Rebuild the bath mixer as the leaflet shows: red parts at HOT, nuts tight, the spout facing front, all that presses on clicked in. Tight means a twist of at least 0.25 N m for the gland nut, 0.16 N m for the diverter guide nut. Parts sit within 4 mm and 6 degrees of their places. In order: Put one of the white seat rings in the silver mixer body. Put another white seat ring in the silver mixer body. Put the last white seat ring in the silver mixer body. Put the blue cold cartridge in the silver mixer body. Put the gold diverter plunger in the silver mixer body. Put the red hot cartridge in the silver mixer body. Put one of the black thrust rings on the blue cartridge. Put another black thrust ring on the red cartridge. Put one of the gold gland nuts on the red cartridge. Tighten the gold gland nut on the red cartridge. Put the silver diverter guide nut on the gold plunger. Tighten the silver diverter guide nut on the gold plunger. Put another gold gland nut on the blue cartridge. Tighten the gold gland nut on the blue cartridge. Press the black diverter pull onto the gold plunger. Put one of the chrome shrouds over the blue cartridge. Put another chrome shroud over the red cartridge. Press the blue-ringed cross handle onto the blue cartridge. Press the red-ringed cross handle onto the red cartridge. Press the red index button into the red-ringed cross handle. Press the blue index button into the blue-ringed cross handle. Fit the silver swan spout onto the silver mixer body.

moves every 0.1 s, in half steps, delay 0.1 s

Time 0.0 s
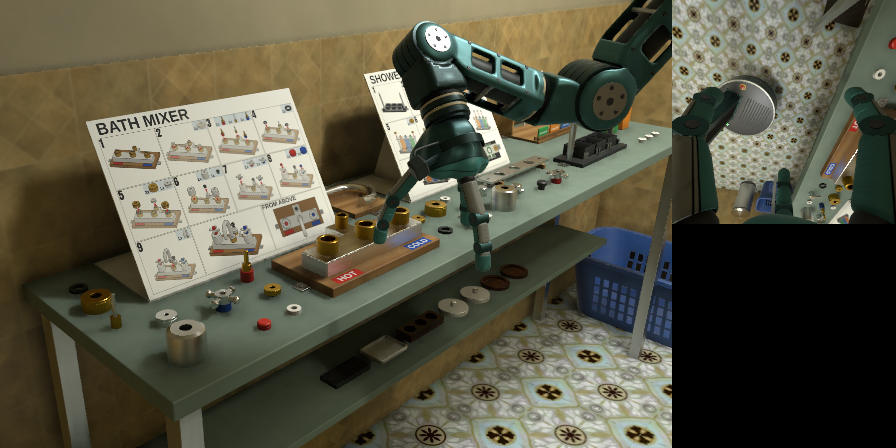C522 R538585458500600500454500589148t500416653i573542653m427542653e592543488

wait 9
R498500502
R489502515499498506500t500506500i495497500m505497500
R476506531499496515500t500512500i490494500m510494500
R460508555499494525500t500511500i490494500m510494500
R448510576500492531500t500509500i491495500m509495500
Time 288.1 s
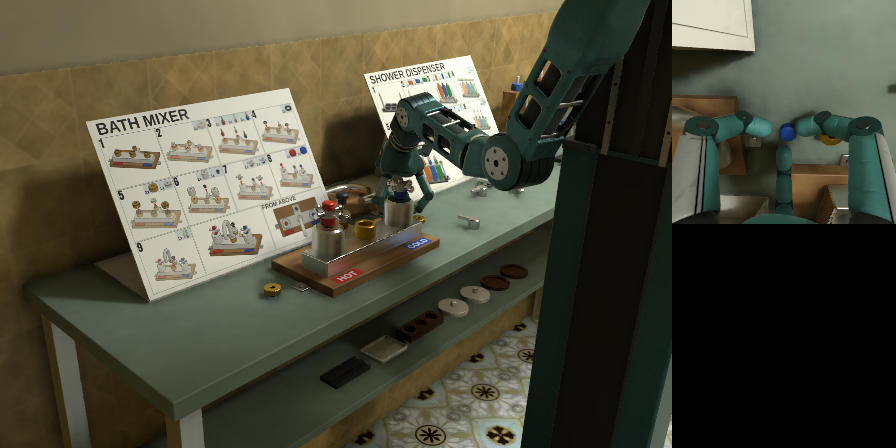C522 R535626579500600500529500404031t500476636i520512637m480512636e574573505

R500504500
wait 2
Rt500505500i496497500m504498500
hold
Rt500505500i495497500m504498500
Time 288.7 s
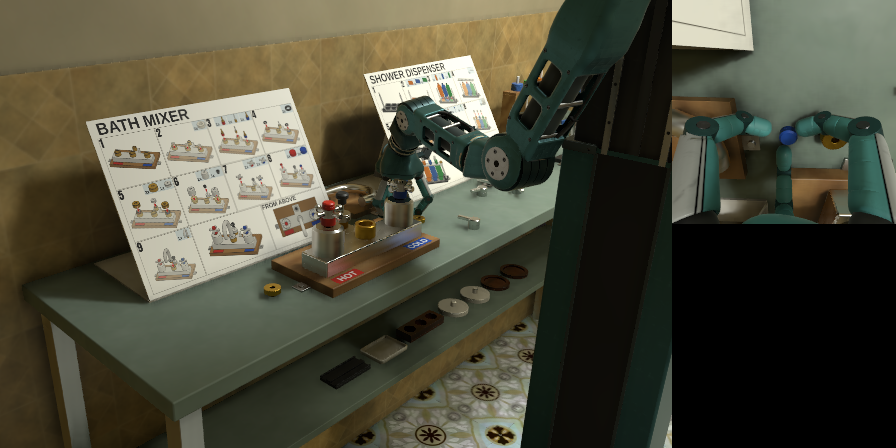C522 R535627579500600500529500404027t500478636i519511637m481511636e574573505

Rt500504500i495497500m504498500
Ri499500500m501500500
Rt500503500
Rt500504500
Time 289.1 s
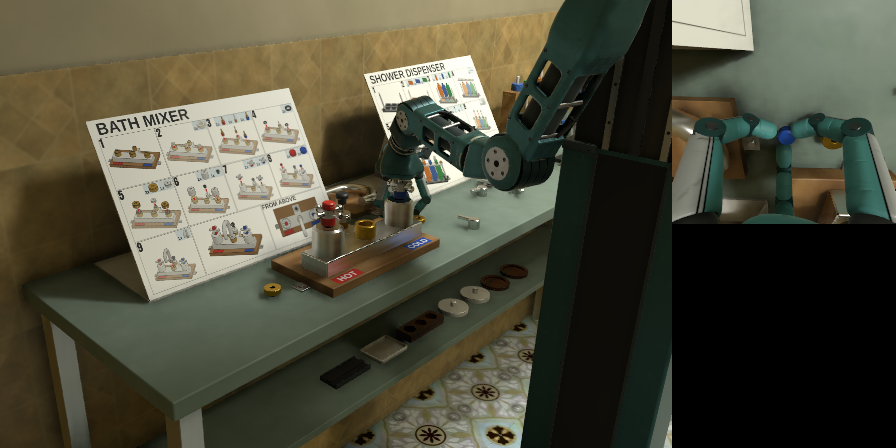C522 R535626579499600500529501404020t500483636i516509637m483510637e574573505

Rt500504500
Rt500504500
Rt500504500
Rt500504500
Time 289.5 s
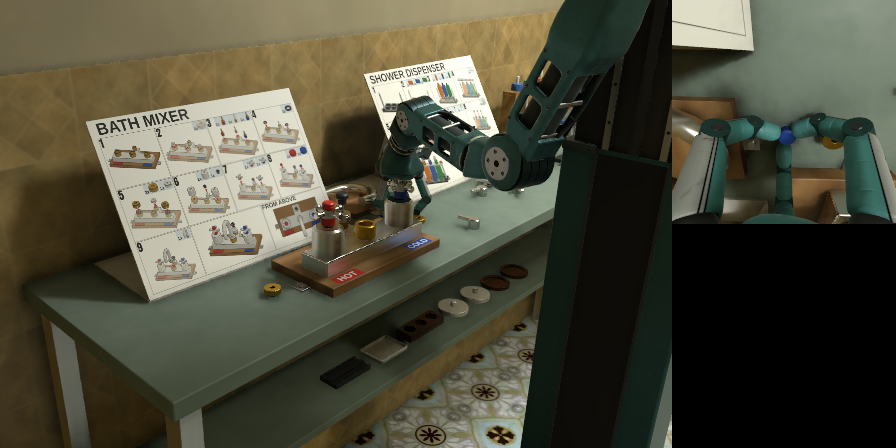C522 R535626579500600500529501404017t500487636i516509637m483510637e574573505

Rt500500499i497498498m503498498
Rt500502497i493496495m507496496
Rt500504496i490495494m510494494
R500492500
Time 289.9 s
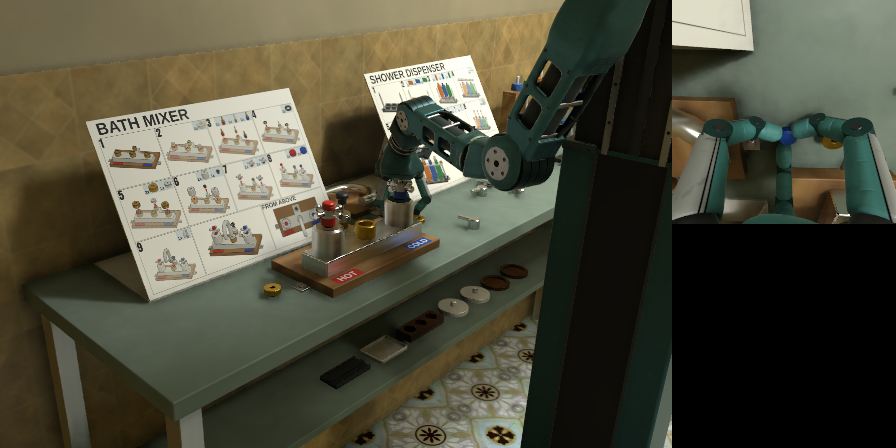C522 R535626579500600500529500404015t500489635i515509636m484509636e574573505

R500474498
R498450490
R497426474
R495414456
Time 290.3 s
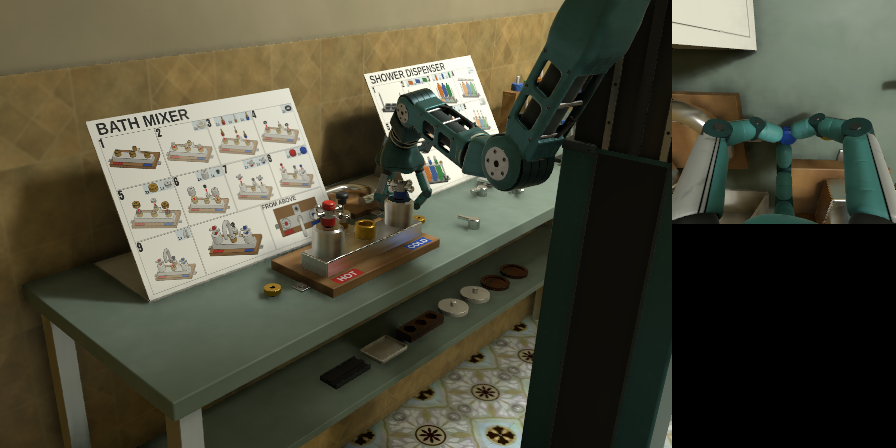C522 R535619578499600501529501404015t500489635i515509636m484509637e574573504

R494414440
R492418428
R491424422498500498500
R492428420
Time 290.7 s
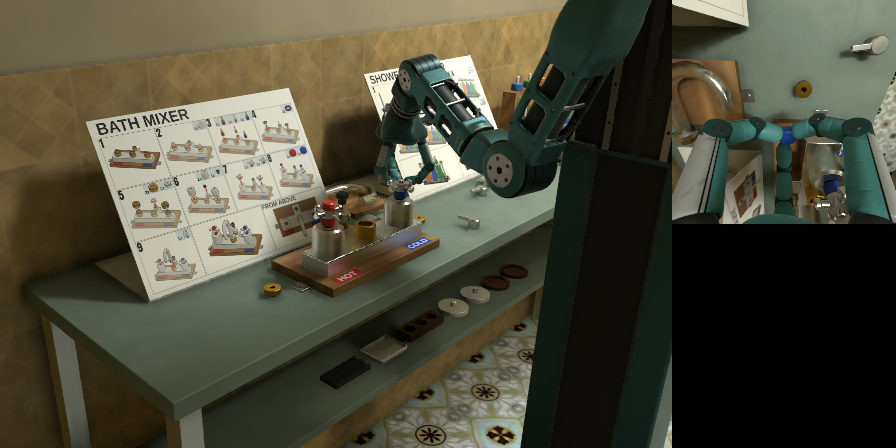C522 R533601565499600501529501404015t500489635i515509636m484509637e573575500

R492432418
R491446422
R492466432
R494486452
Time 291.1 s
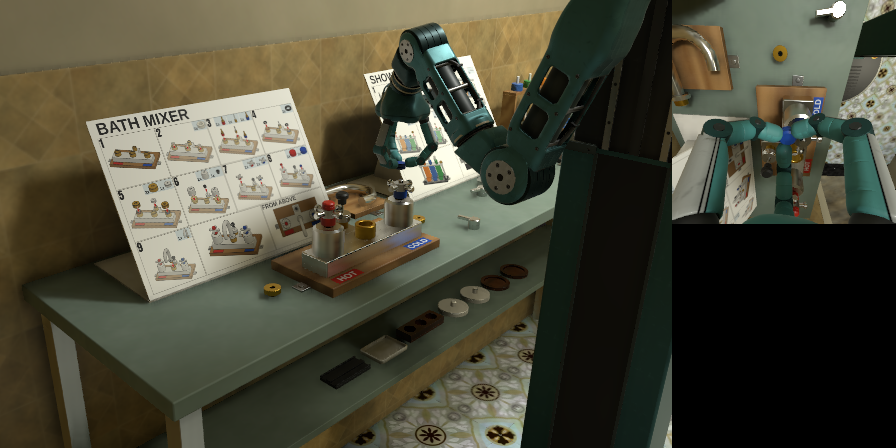C522 R532589549499600501529501404015t500489635i515509636m484509637e571575495

R497502476
R498508492
hold
R500502500
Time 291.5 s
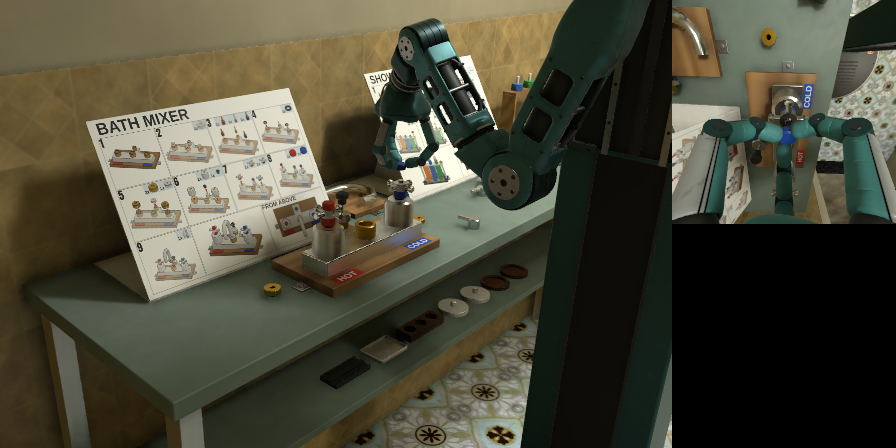C522 R531589544500600500529500404015t500489635i515509636m484509637e572576494

hold
Rt500503498i491496494m510495493
hold
Ri490496494m510495493
R500506500t500507495i485493489m515492488
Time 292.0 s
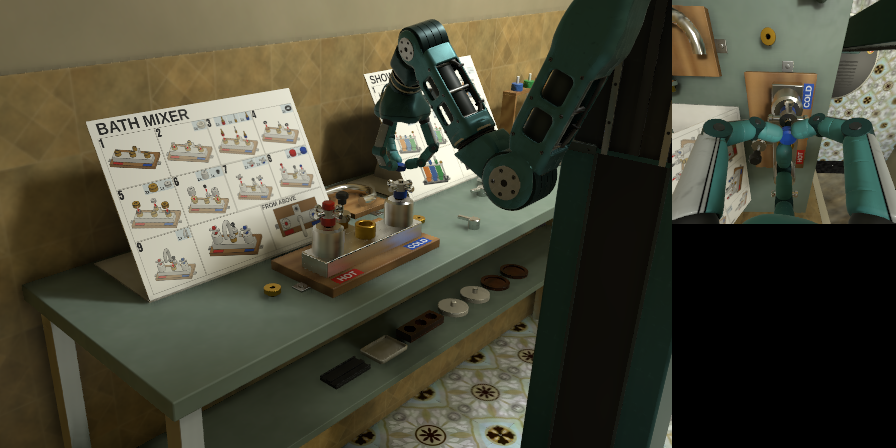C522 R531589544500600500529500404015t500489635i515509636m484509637e572576494

R502514500t500512491i480490483m521489482
R504522499i479489483m521489482
R504524499i479489483m521489482
R502520502i479489483m521489482
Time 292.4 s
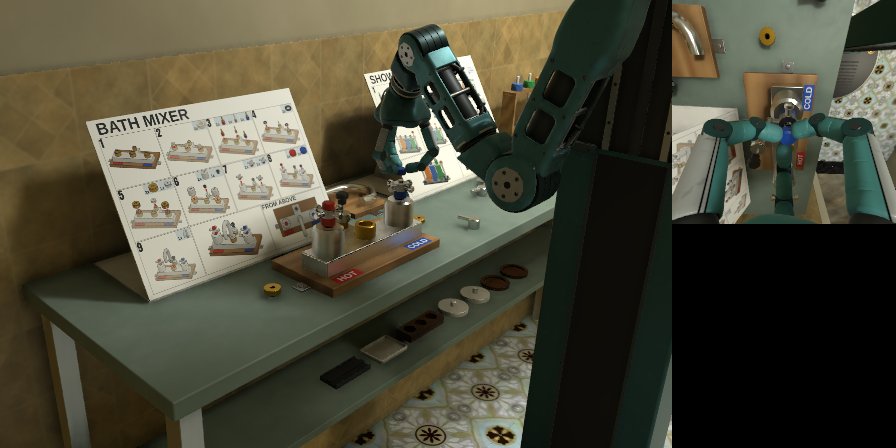C522 R532592544500600500529500404015t500489635i515509636m484509636e574577492

R500514500i479489482m521489481
R500508500i479489482m521489481
Ri479489482m521489482
R500502500i479489483m522489482
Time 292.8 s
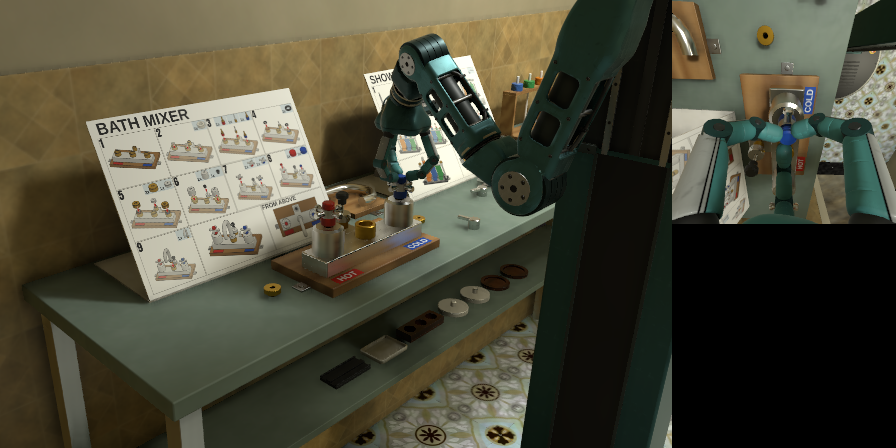C522 R532595544500600500529500404015t500489635i515509636m484509636e575577491

Ri479489482m522489482
Ri479490482m522489481
R500506500i479490482m522489481
R500516500i479490483m522489482
R500524500i479490483m522489482
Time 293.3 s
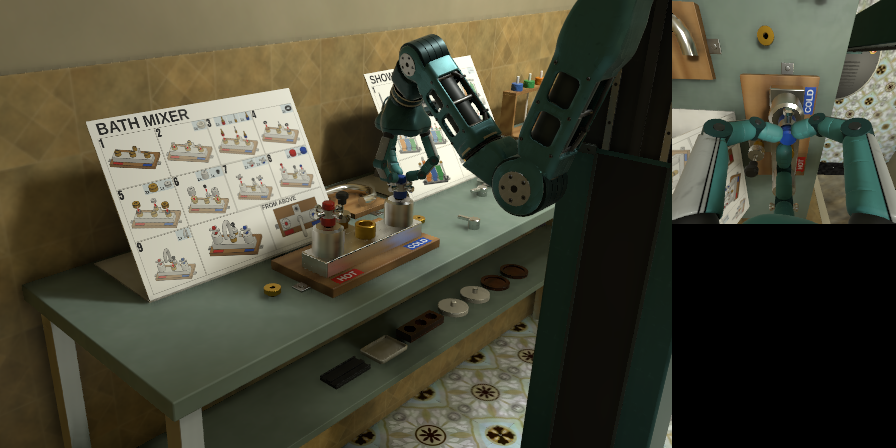C522 R532595544499600500529501404015t500489635i515509636m484510636e575577491

R500532500t500513490m520488484
R500534500
R500532500
R500522500
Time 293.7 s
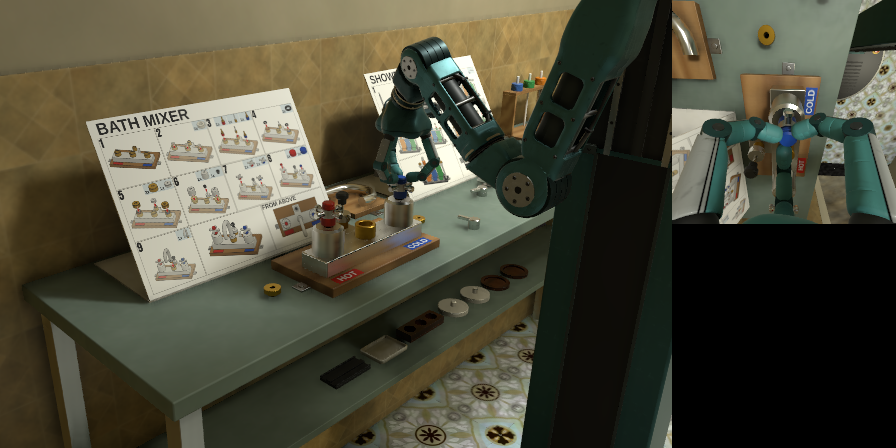C522 R532596544499600501529501404016t500489634i516509634m483510634e575577490

R500506500
R500500500
R500500500
R500500500
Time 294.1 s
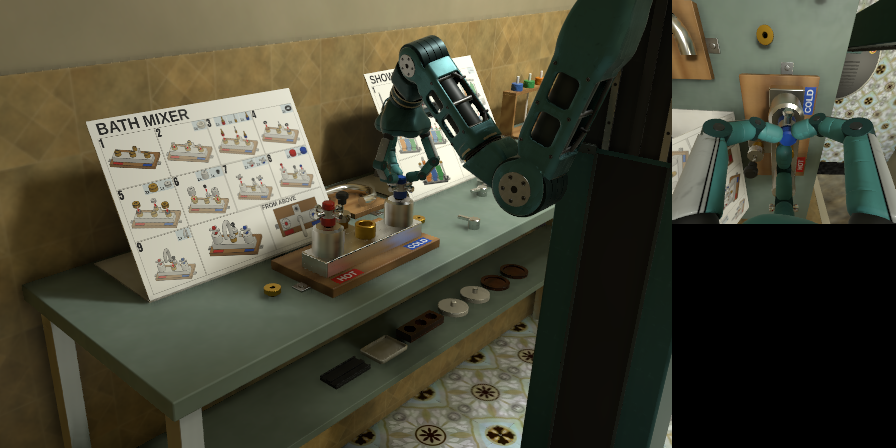C522 R532595544500600500529500404015t500489635i515509636m484510636e575577491

hold
hold
Rt500507495i489494493m511493493
R500498502t500499500i499500500m501500500
Ri501500500m499500500
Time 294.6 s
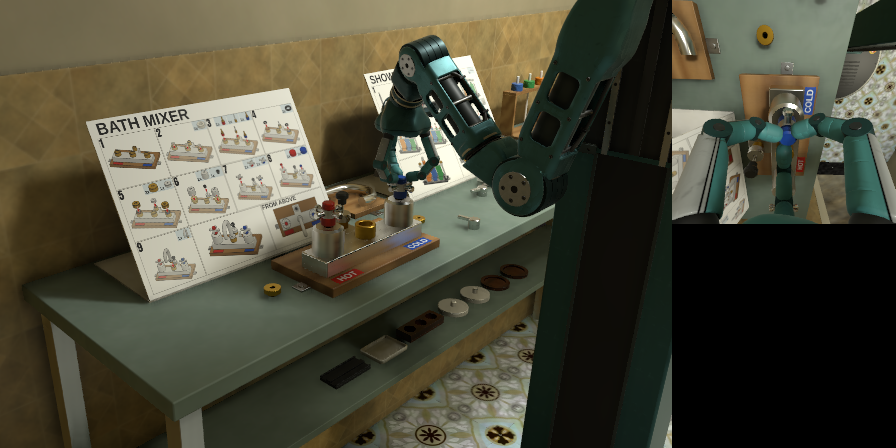C522 R532595544500600500529500404015t500489635i515509636m484509636e575577491

R498496502t500498500i502501500m498501500
R499488506t500497500i502501500m498501500
R497480515t500497500i503501500m498501500
R495480534t500490501i505503500m495503500
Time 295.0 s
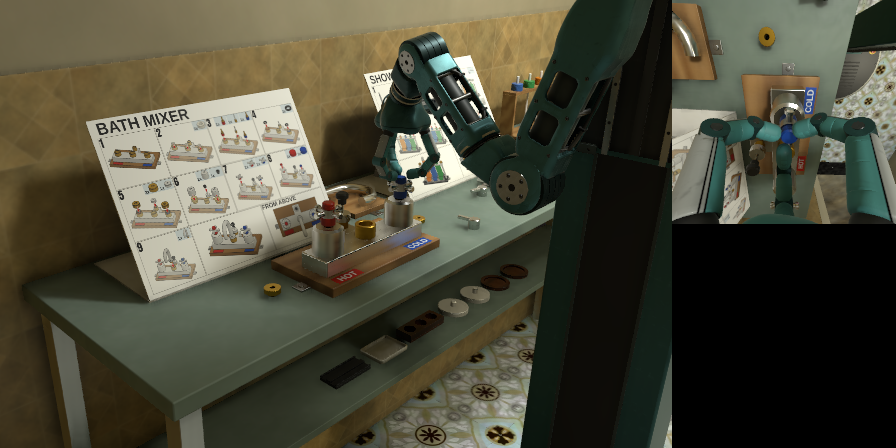C522 R531593546500600500529500404020t500486635i518510636m481511636e573577493

R492482551t500490501i504502500m496502500
R490488563i502501500m498501500
R491494565
R492500553
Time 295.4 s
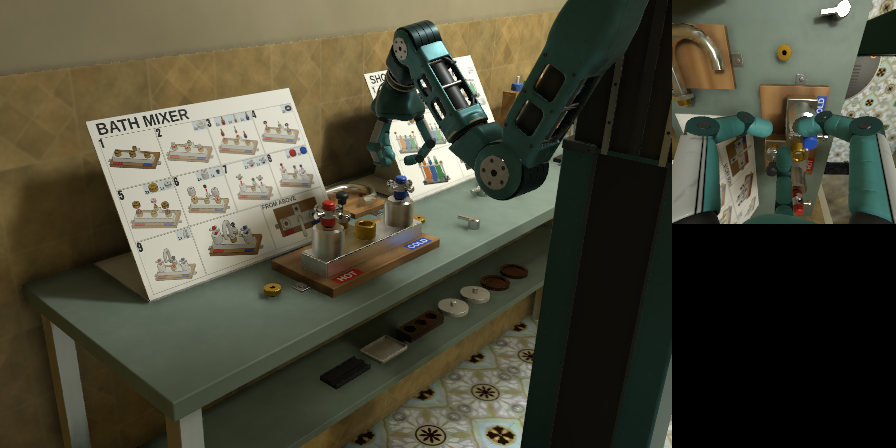C522 R529590558500600500529500404032t500476636i521512636m478513636e569573501

R496502533
R497500515
hold
hold
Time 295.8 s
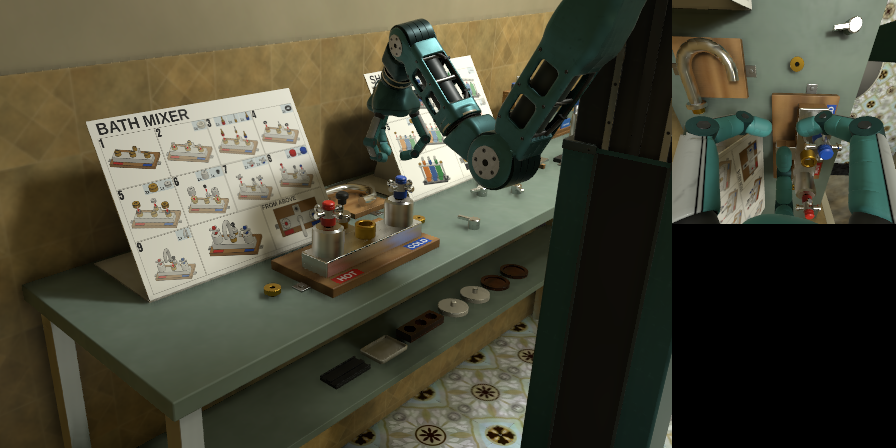C522 R529590562500600500529500404032t500476636i521512636m478513636e568572504

hold
Rt500497503i502501503m499501503
Rt500485512i513507512m488507512
Rt500466517i532518518m469518518
Rt500454513i544526513m456525513
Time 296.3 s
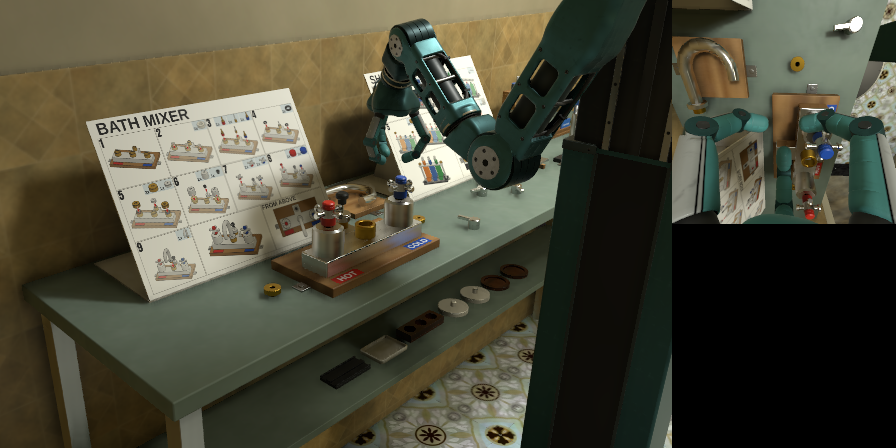C522 R529590562500600500529500404063t500460648i534520649m466520649e568572504

Rt500458505i539522504m461522504
Rt500472499
Rt500487498
hold
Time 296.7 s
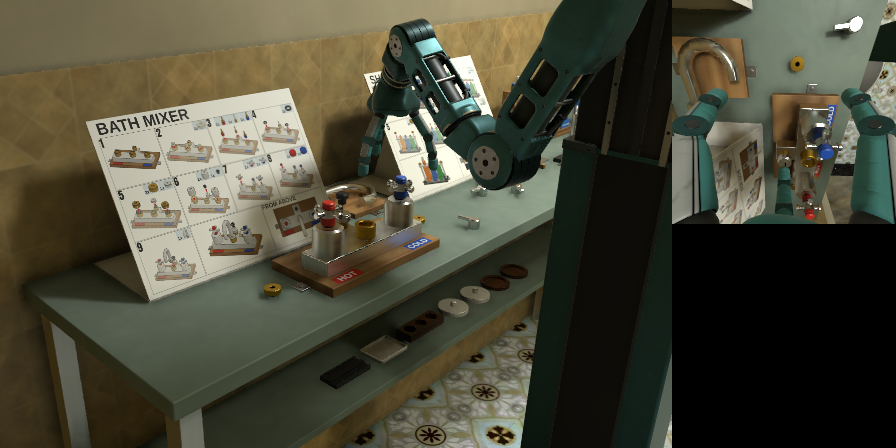C522 R529590562500600500529500404148t500417653i572542653m428542653e568572504

hold
R500504510500502502500t500510500i496498500m504497500
R498510523502504502500t500514500i491495500m509495500
R494518542502508502500i491495500m509495500
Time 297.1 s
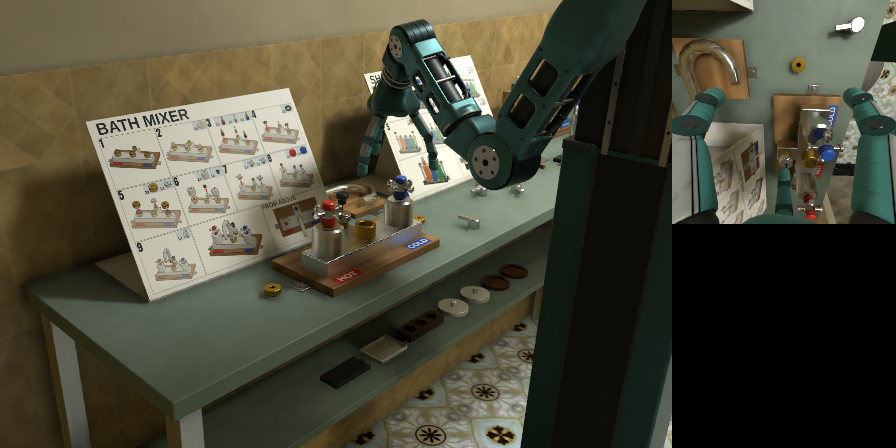C522 R529591564499600501528501404138t500425653i568539653m432539653e568571505

R491524557505512503500t500507499i491495499m509495499
R489530569505514505500t500504499i491495499m509495499
R489532576507514505500t500504500i491495500m509495500
R489532578507516505500t500505500i490494500m510494500
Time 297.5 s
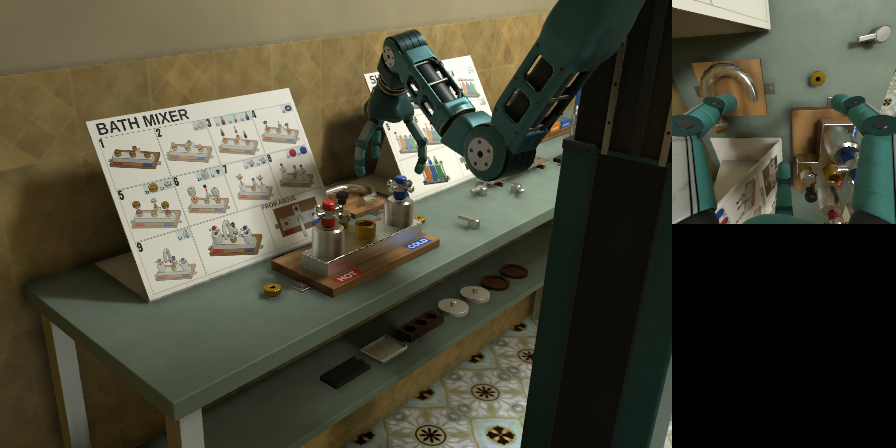C522 R526597578497600504519504402115t500433652i556533652m444533652e566569510

R489534576507516505500t500507500i490494500m511494500
R488536574507514507500t500508500i490494500m510494500
R490538573507514505500t500508500i490494500m510494500
R491538567507514505500t500508500i490494500m510494500
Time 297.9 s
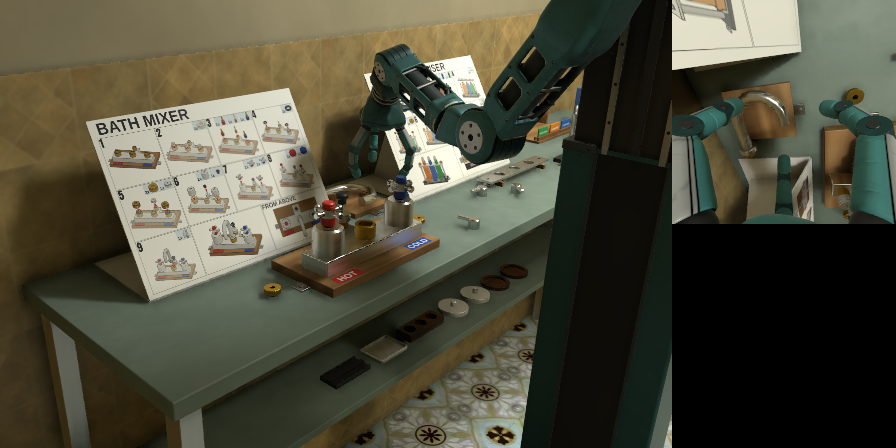C522 R524605594494600508508508401091t500442652i545526653m456526653e564564518

R491538557507512505500t500508500i490494500m510494500
R494534540507508503500t500508500i490494500m510494500
R497530527504506501500t500510500i490494500m510494500
R498520513t500512500i495497500m505497500
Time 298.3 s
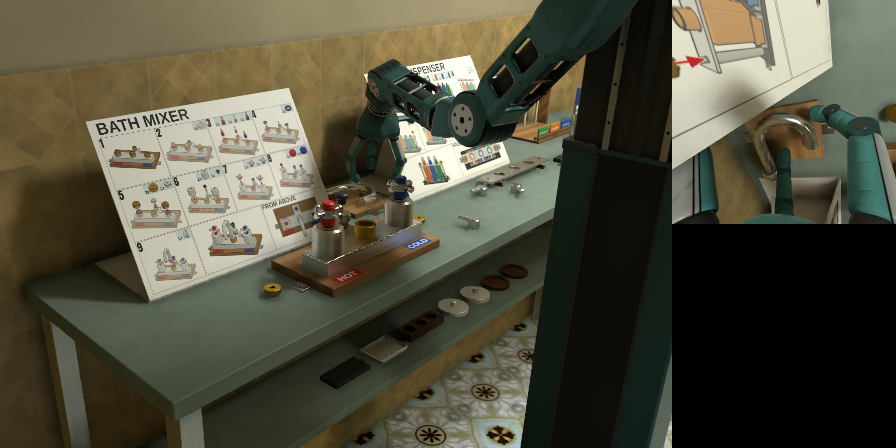C522 R523612603493599511501512401065t500452652i533519653m468519653e562559523

R499510504t500512500i496498500m504498500
Ri499499500m501500500
Rt500510497i484491494m516491494
R500500500t500501500i499499500m501499500
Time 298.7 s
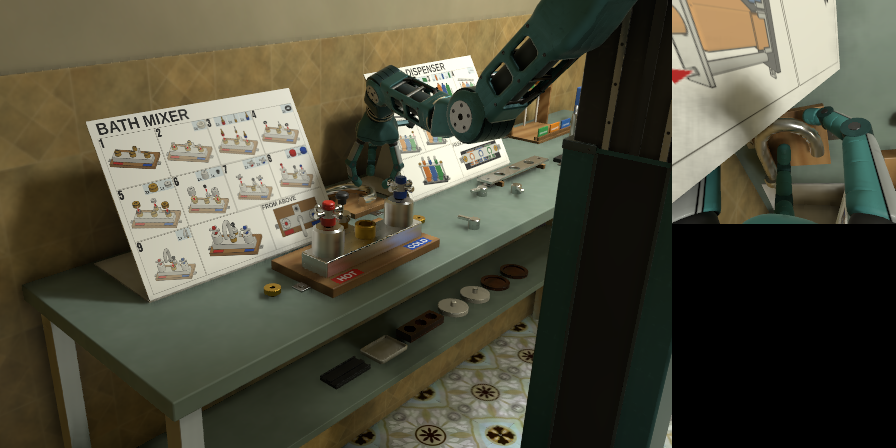C522 R522613604493599512501512401047t500465652i526515652m473515652e561559523

Rt500504500i495497499m505497499
R500502500t500500502i507504503m493504503
R499514496
R499528494500502500500
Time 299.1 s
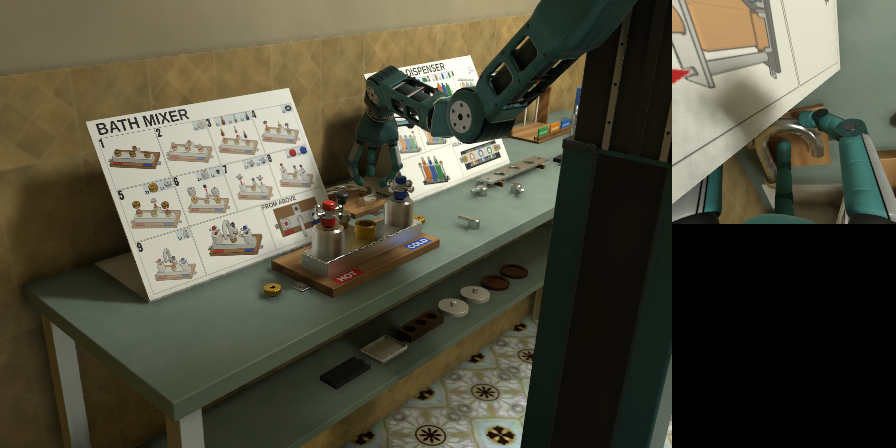C522 R522614604493599512501512401046t500467653i527515652m474515652e561559523

R499532496i502501500m498501500
R500528498
R500516500
hold
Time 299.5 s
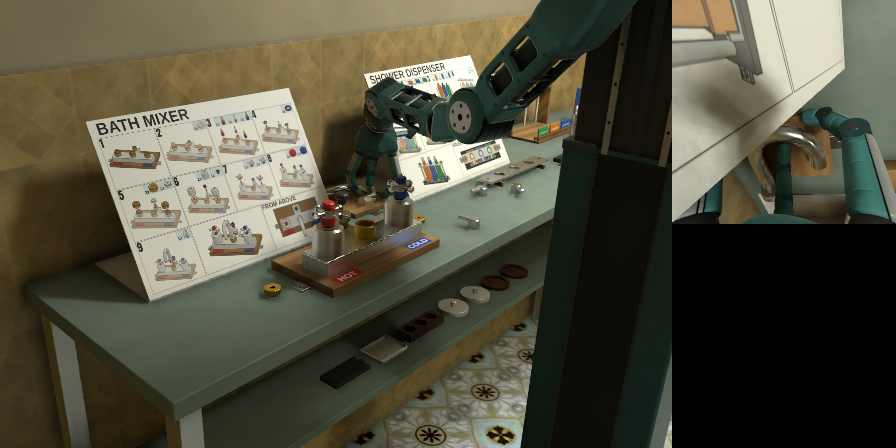C522 R522619603493599512500512401048t500467653i528516652m472516653e561559523

hold
hold
Rt500506500i497498501m504497500
hold
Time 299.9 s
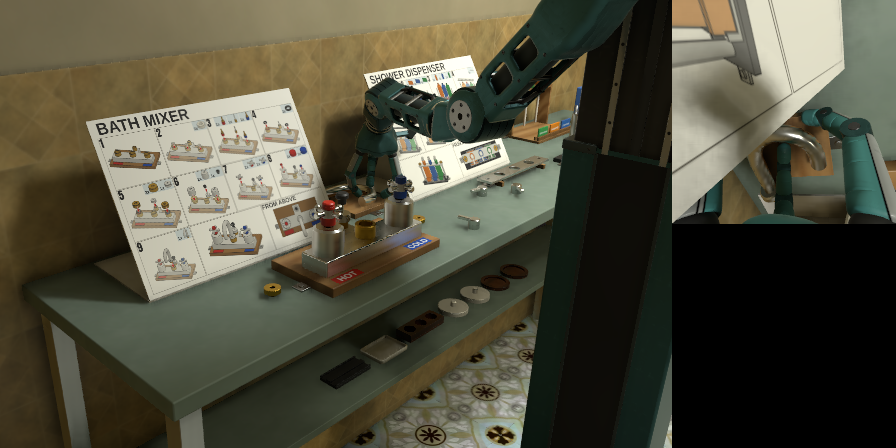C522 R522619603493599512500512401047t500468653i528516652m472516652e561559523

Rt500506500m504497500
Rt500506500i497498501m504497500
Rt500506500i496498501m504497500
Rt500506500m504497500
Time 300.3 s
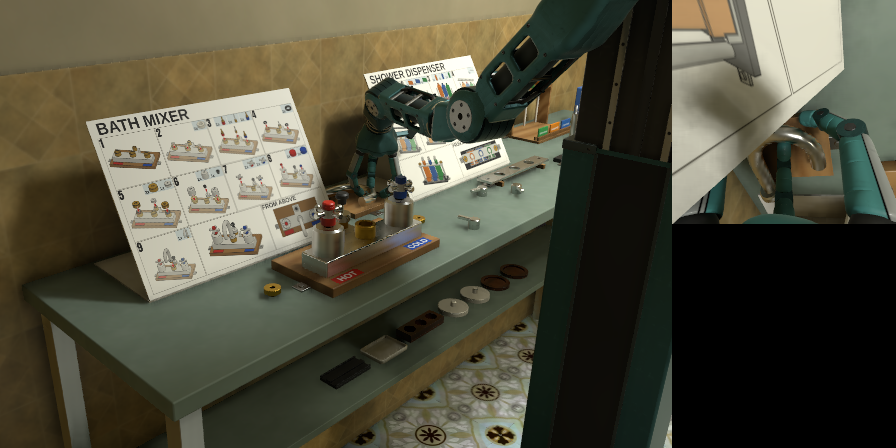C522 R522619603493599512500512401035t500477653i524514652m477513653e561559523

Rt500506500i496498500m501500500
Rt500506500i496498500
Rt500501499i496498500
Ri496498500
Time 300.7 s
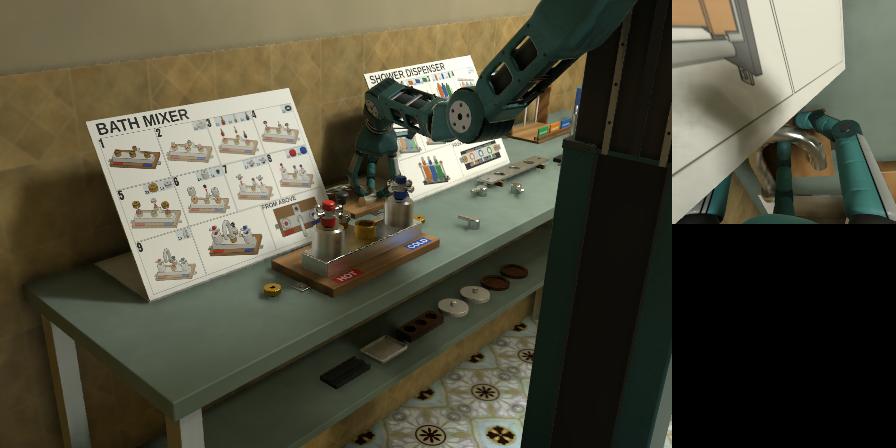C522 R522620603493599512500512401027t500482653i519511652m478513653e561559523

R500504498i497498501
Ri497498500
Ri497498501
Ri499500500m502499499
Rt500511495i486492492m517490492
Rt500522488i473484481m530483481
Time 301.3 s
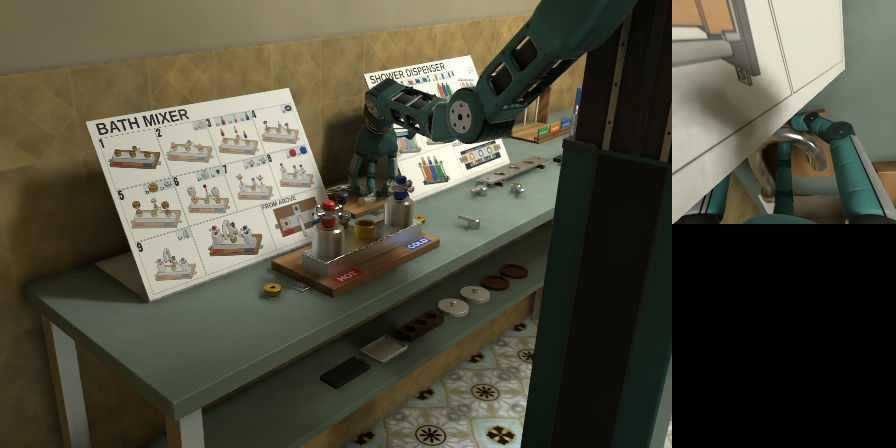C522 R522620603493599512500512401025t500481652i516509652m478513653e561559523

Rt500528482i466480471m537478472
Rt500524485i469482474m538478472
R498490500t500520487i472484476m538478472
R494472501502498500500t500516490i474486479
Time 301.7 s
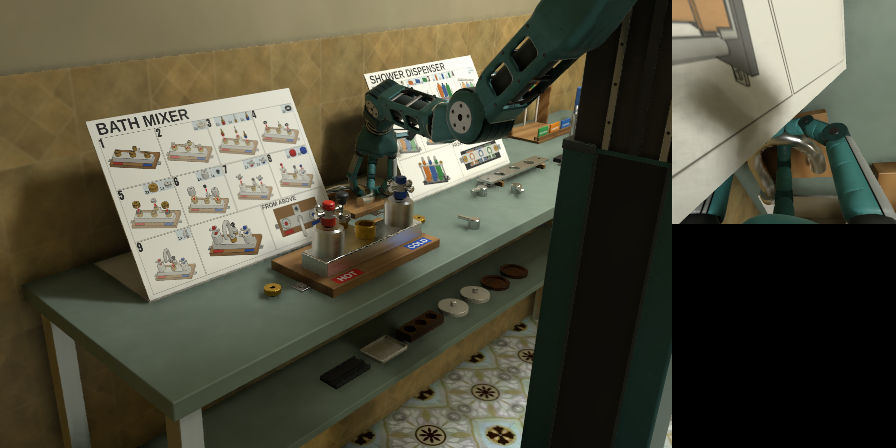C522 R522620603493599512500512401013t500492647i508505648m477513652e561559523

R489448496507496495500i474487479
R483426487514494487500t500515491i475487480m540477471
R485422476518494478500i475488480m542476467
R494432471523498473500t499513492i475489481m543476466
